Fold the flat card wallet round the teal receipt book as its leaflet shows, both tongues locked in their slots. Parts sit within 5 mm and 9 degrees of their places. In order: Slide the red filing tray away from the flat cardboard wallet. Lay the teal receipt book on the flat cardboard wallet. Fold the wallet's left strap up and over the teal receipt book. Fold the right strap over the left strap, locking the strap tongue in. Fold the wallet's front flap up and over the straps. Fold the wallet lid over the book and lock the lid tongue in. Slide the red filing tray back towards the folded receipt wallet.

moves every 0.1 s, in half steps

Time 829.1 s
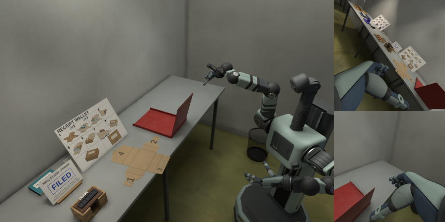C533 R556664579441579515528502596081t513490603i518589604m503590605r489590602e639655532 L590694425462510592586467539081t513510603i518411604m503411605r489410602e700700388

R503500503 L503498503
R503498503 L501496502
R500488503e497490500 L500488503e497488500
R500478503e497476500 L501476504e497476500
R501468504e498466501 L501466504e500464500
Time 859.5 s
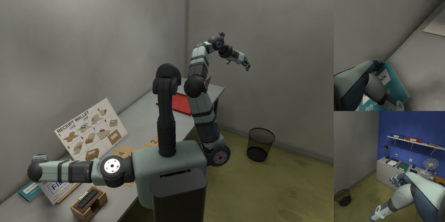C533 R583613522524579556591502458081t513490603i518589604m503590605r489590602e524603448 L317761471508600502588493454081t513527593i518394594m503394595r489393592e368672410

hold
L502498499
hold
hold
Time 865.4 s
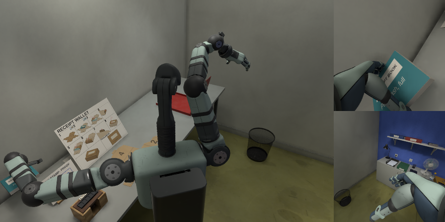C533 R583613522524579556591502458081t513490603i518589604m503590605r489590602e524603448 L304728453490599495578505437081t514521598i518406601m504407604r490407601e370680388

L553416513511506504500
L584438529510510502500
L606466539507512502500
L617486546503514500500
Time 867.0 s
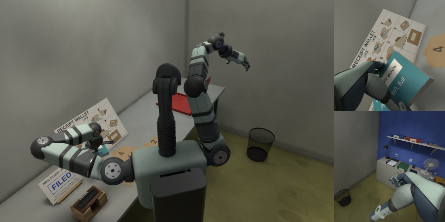C533 R583613522524579556590502458081t513490603i518589604m503590605r489590602e524604448 L394723489489599504555510417081t514521598i518406601m504407604r490407601e374649426

L614522546494508499500e618398647
L614522546494508499500e626436632
L614524546496508501500
L617524546494508499500e621492597
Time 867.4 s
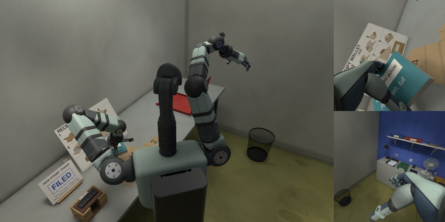C533 R583613522524579556591502458081t513490603i518589604m503590605r489590602e524603447 L418728499488599500550506414081t514521598i518406601m504407604r490407601e400635455

L614524546494508499500e621498579
L614524546494510499500
L614526546494510499500
L610524544494508499500
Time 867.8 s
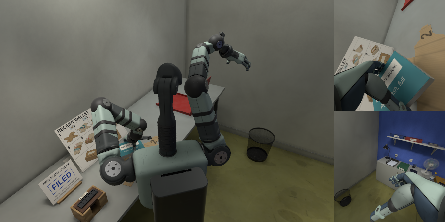C533 R584613522524579556591502458081t513490603i518589604m503590605r489590602e524603447 L442734509488599496545502411081t514521598i518406601m504407604r490407601e424637469

L604522541496508501500
L592520535497506500500
L562512524497504500500
L533504511
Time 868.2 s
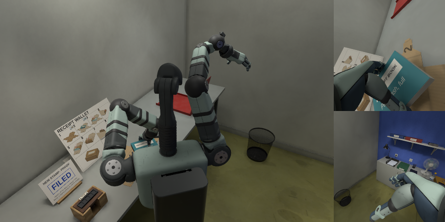C533 R584613523524579556590502458081t513490603i518589604m503590605r489590602e524603447 L461739517487599493541499409081t514521598i518406601m504407604r490407601e440643475

L510500502
hold
Lt494491503m501512502r500512503
hold
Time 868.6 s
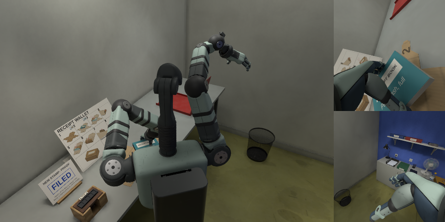C533 R584613522524579556591502458081t513490603i518589604m503590605r489590602e524603447 L462739517487599493540499409081t514521598i518406601m504407604r490407601e442643475

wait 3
L497498497
hold
L497498497
hold
hold
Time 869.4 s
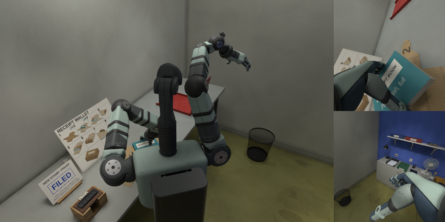C533 R584613522524579556591502458081t513490603i518589604m503590605r489590602e524603447 L462739517487599493540499409081t514522598i518406601m504407604r490408601e441643475

B500498503
B501492510
B503483521
B504474533
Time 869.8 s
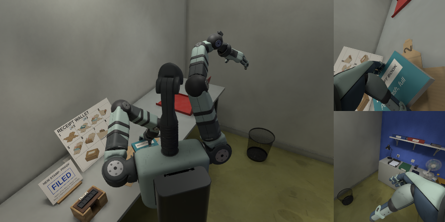C533 R582612527522579557592502462081t513490603i518589604m503590605r489590602e525603449 L461739517488599493544499410081t514522598i518406601m504407604r490408601e442643474

B506466543
B507458552
Lt495491503i500519506r501511503 B509452561
B510446568
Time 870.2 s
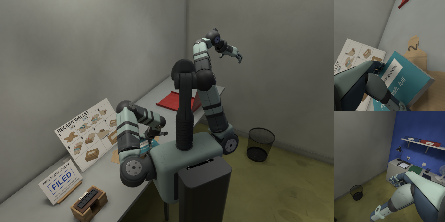C533 R578613548512579560597502477081t513490603i518589604m503590605r489590602e534603460 L460739518489599491558499419081t514522598i518406601m504408604r490408601e448643472

B512442573
Li499521505 B513439578
B513439579
B513438579
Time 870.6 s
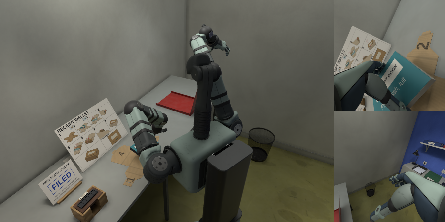C533 R566613575498579561600502500081t513490603i518589604m503590605r489590602e543603479 L458739519491599489575499434081t514522598i518406601m504408604r490408601e456643471

B512438579
B512441576
B511445571
B510449564
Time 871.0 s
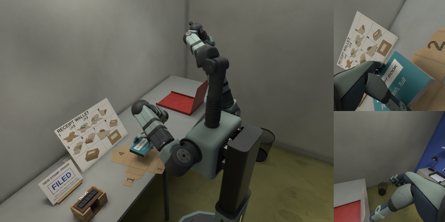C533 R549613597485579559598502522081t513490603i518589604m503590605r489590602e547603499 L456739519494599487588499453081t514522598i518407601m504408604r490408601e465643472

B508455557
B507462549
B505470539
B504478528
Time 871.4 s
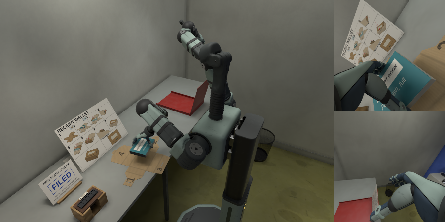C533 R536613609477579556594502535081t513490603i518589604m503590605r489590602e548603512 L454739518496599486594499465081t514522598i518407601m504408604r490408601e470643473

B502487517
hold
hold
hold
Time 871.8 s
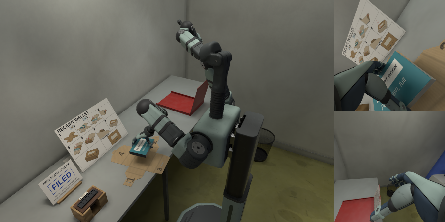C533 R534613610476579556593502537081t513490603i518589604m503590605r489590602e547603515 L454739518496599486594499467081t514522598i518407601m504408604r490408601e471643474

hold
hold
hold
hold
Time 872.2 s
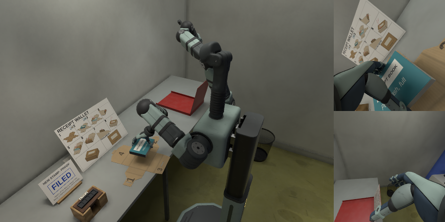C533 R534613610476579556593502537081t513490603i518589604m503590605r489590602e548603515 L454739518496599486594499467081t514522598i518407601m504408604r490408601e471643474

hold
hold
R502506496e495508504 L500504497e500508500
R503520497e495524504 L502518499e500522500
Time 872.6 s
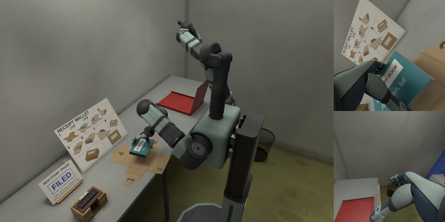C533 R534614610476579556593502537081t513490603i518589604m503590605r489590602e548604515 L454741518496599486594499467081t514522598i518407601m504408604r490408601e471644474

R502536499e495538504 L502534499e500538500
R500542497e497544503 L502540499e499544498
R502538496e495544504 L500536497e499542498
R503524495e495532504 L500524497e499530498
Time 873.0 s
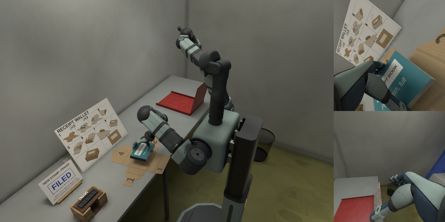C533 R534623610476579556593502537081t513490603i518589604m503590605r489590602e548612515 L454749518496599486594499467081t514522598i518407601m504408604r490408601e471652474

Re495514504
hold
hold
hold
R502500499
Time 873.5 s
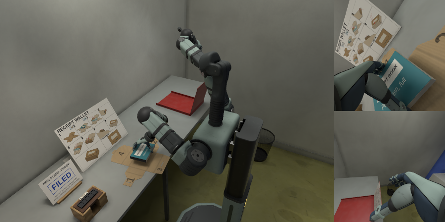C533 R534623610476579556593502537081t513490603i518589604m503590605r489590602e548614515 L454750518496599486594499467081t514522598i518407601m504408604r490408601e471654474

L502504496
L503520487500502500500
L502534480
L499536480500502500500
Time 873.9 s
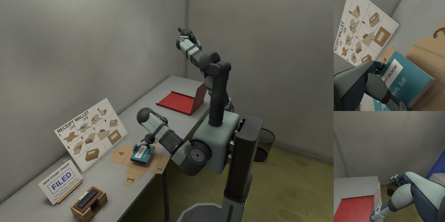C533 R534623610476579556593502537081t513490603i518589604m503590605r489590602e548614515 L454754516496599486594499466081t514522598i518407601m504408604r490408601e470656474

L500532484500502500500
L501522492
L502514496
hold
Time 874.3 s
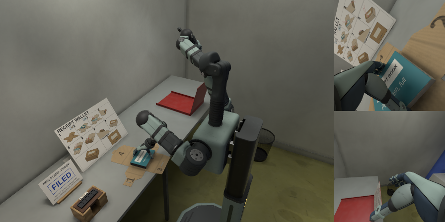C533 R534623610476579556593502537081t513490603i518589604m503590605r489590602e548614515 L454760514496599486594499465081t514522598i518407601m504408604r490408601e469660475

L502500499
hold
hold
L500500497t496490504i500516505m500509501r500509502
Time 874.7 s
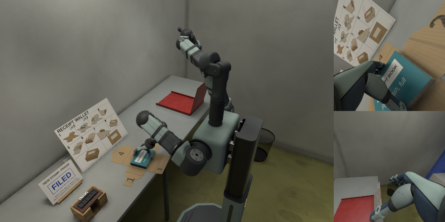C533 R534623610476579556593502537081t513490603i518589604m503590605r489590602e548614515 L454760514496599486594499465081t514522598i518407601m504408604r490408601e469660475

Lt498497502i500507503m500504501r500504501
Lt500499500i500501500m500499500r500499500
Lt500499500i500501500
Lt500499500i500500499m500499499r500499499
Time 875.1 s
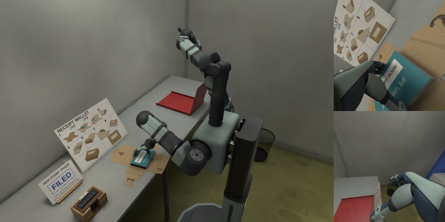C533 R534623610476579556593502537081t513490603i518589604m503590605r489590602e548614515 L454760514496599486594499465081t515524597i518405600m504406604r490406601e469660475

Lt499501499m500499499r500500499
Lt499502498i500498499m500498498r500498498
Lt497504496i500494496m500493495r500493495
Lt496505494i499490493m500489492r500488492
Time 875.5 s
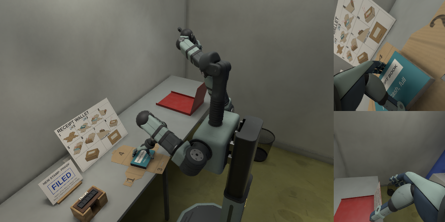C533 R534623610476579556593502537081t513490603i518589604m503590605r489590602e548614515 L454760514496599486594499465081t513528593i518401598m504401600r490402597e469660475

Lt499503496i499493495r500491494
Lt501499501r500495496
Li500499500m499499499
L503496497t500497502
L502480496
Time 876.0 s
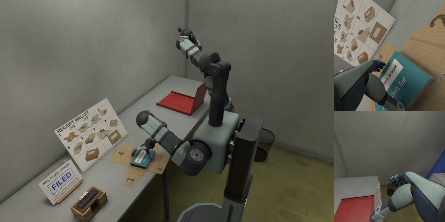C533 R534623610476579556593502537081t513490603i518589604m503590605r489590602e548614515 L454760514496599486594499465081t513527593i518395594m503395595r490394592e469660475

L501458494503500500500
L492452475506502501500t500500501
L485460450506502501500
L477468428507502499500
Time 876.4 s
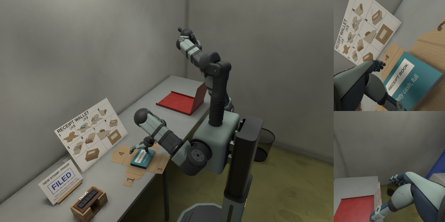C533 R534623610476579556593502537081t513490603i518589604m503590605r489590602e548614515 L452751509496599489593500464081t512526594i518395594m503395595r490394592e467652468

L473476418510504499500
L473480415511504501500e459482401
L475482417510502499500
L477482423510502499500
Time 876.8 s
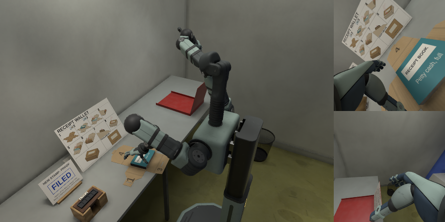C533 R534623610476579556593502537081t513490603i518589604m503590605r489590602e548613515 L446747492495600497593503462081t512527594i518395594m503395595r490394592e459647447

L479484431508504501500
L486488449506502501500
L494494471503500500500
L498496488
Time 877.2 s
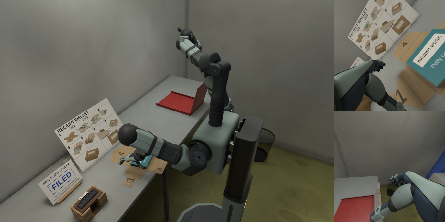C533 R534623609476579556593502537081t513490603i518589604m503590605r489590602e548613515 L443745482495600502592505461081t512527594i518395594m503395595r490394592e456646431

L500498497500500500500
hold
hold
hold
R500504500499498498500
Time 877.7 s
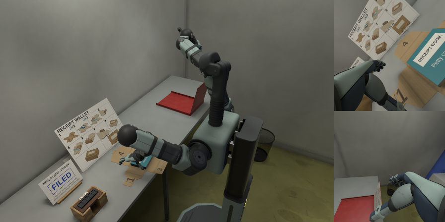C533 R534623610476579556593502537081t513490603i518589604m503590605r489590602e548613515 L443745481495600502592505461081t512527594i518395594m503395595r490394592e456646430

R496520508494492492500
R490544519487484485500
R479572528479474475500e501500533 L501498502
R470600533475462467500e504498546
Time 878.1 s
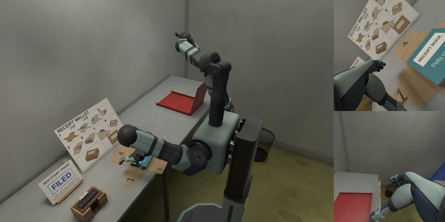C533 R531632613479586546588496547081t513490603i518589604m503590605r489590602e548613519 L443745481495600502592505461081t512527594i518395594m503395595r490394592e456646430

R459624532469450460500e505500553
R448646522464438454500e503504563
R438666510462426451500e499510571
R425680492462416451500e497516578
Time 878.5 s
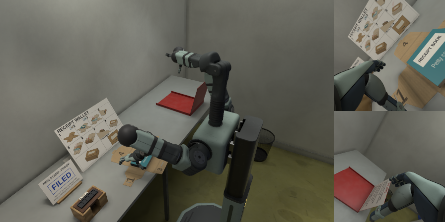C533 R521663617497599516556488582081t513490603i518589604m503590605r489590602e549614531 L443744481495600502592505461081t512527594i518395594m503395595r490394592e457646430

R417690470464408454500e492524585
R414692444467400460500e491532589
R416684419469396469500e492540590
R418668396471394478500e494548589
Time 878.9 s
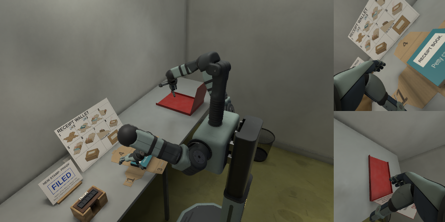C533 R504704606524597498485506599081t513490603i518589604m503590605r489590602e548620549 L443744481495600502592505461081t512527594i518395594m503395595r490394592e457646430

R421642381475398492500e495554585
R425616373480402504500e498558582
R428588370484410516500e500562578
R433562379488422526500e504566570
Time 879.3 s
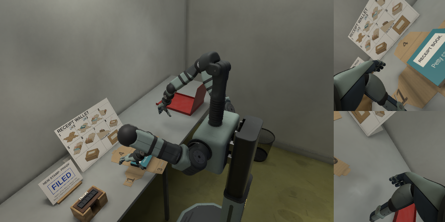C533 R488730580525597502423519561081t513490603i518589604m503590605r489590602e547632566 L443744481495600502592505461081t512527594i518395594m503395595r490394592e456646430

R440538391492436530500e503566560
R450518409494452534500e507560552
R461504431496466529500e508550540
R473496452496478524500e507540530
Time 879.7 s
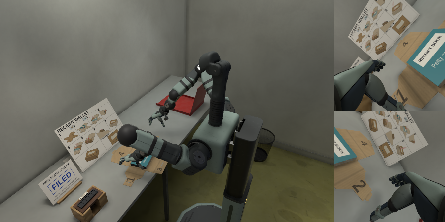C533 R475735560502600502404501527081t513490603i518589604m503590605r489590602e549644577 L443744481495600502592505461081t512527594i518395594m503395595r490394592e456646430

R482494469498486517500e505528519
R492496484501494510500e502516512
Re499508506
hold
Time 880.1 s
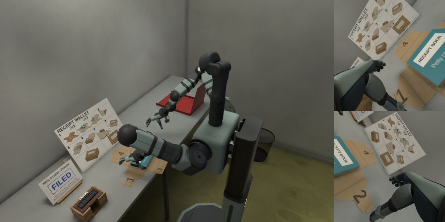C533 R472735556493600502402493521081t513490603i518589604m503590605r489590602e549648580 L443744481495600502592505461081t512527594i518395594m503395595r490394592e456646430

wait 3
R502498499
hold
R503498497
hold
hold
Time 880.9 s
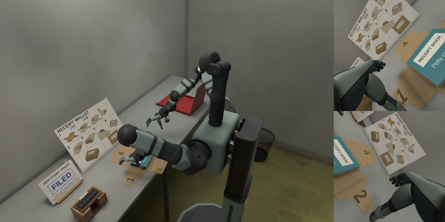C533 R473735556494600502402493521081t513490603i518589604m503590605r489590602e550647580 L443744481495600502592505461081t512527594i518395594m503395595r490394592e456646430

R502498499
Lt500499500i499501501m500502501
Lt500495503i498505504m500519504r499511505
Lt502490507i497511508m501552494r499545504
Lt500487508i496514508m502560475r501566481
R502498499 Lt500489506i497512506m502543468r502554464
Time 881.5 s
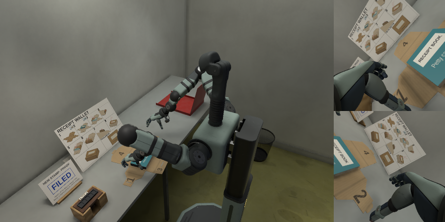C533 R473735556494600502402493521081t513490603i518589604m503590605r489590602e549647580 L443744481495600502592505461080t513518600i514404601m504445589r489441594e456646430

Lr502525463
hold
Lm500502494
Lt500499500r501501497
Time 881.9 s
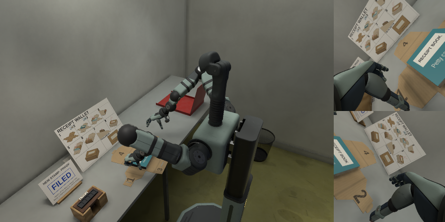C533 R473734556494600502402493521081t513490603i518589604m503590605r489590602e550647580 L443744481495600502592505461062t513511603i513411604m505463566r491466557e456646430

Rm500498500
Ri498500500m500483498r500489501 Lr500500499
Ri496500500m500460486r500467495
Ri496500500m501453466r501449473
